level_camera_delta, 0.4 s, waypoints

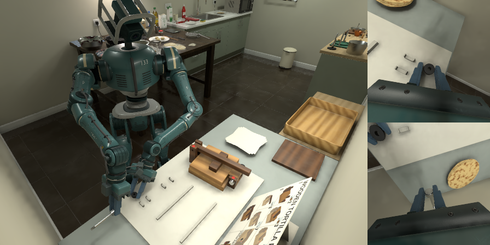R -241 704 437, -11 93 -36, 73 -17 -66, 21. L -205 800 570, -33 71 -62, -89 -1 47, 30. Base. Camera 824, 0 59 81, 100 -1 0

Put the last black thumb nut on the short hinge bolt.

R501499501500500500496 L500498500499501501470 B500500500
